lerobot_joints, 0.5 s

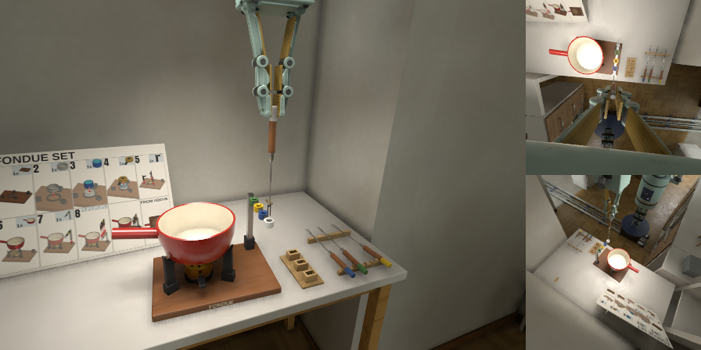R joints 0 47 63 0 75 3, 963 0 1143, -8 1 -100, -5 -100 0, 12. Torso joints 161. Camera 462 223 1200, 87 -36 -34, -37 -93 3
{"j1.pos": 0.1, "j2.pos": 46.8, "j3.pos": 63.5, "j4.pos": 0.3, "j5.pos": 74.5, "j6.pos": 2.7, "grip.pos": 7, "t1.pos": 160.5}

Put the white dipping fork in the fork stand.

{"j1.pos": 0.2, "j2.pos": 46.8, "j3.pos": 64.7, "j4.pos": 0.4, "j5.pos": 73.2, "j6.pos": 2.6, "grip.pos": 0, "t1.pos": 160.5}
